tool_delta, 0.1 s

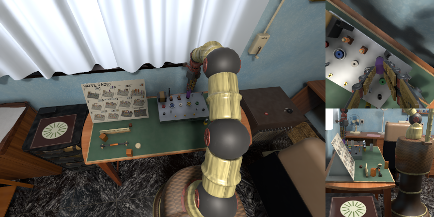R 203 783 737, 0 100 1, 72 0 70, 35. Base. Camera 959, 0 82 57, 100 0 0

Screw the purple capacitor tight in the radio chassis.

R499500502500500444499 B500500500
